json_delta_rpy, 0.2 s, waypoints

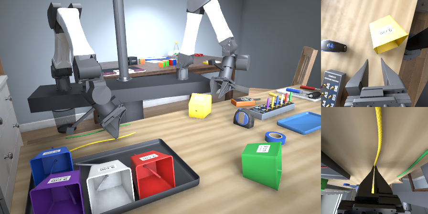R 438 -108 14, -6 56 -83, -99 -11 -1, 2. L 321 356 78, 29 -37 -88, -85 -52 -7, 35. Camera 1145 -143 364, -90 26 -34, 29 96 -3

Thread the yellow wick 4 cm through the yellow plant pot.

{"right": {"position": {"x": -0.3, "y": -0.1, "z": 0.0}, "rotation": {"roll": -0.1, "pitch": 0.0, "yaw": 0.1}, "grip": 0.00}, "left": {"position": {"x": -2.2, "y": -3.7, "z": -5.8}, "rotation": {"roll": -2.8, "pitch": 1.4, "yaw": 5.2}}}
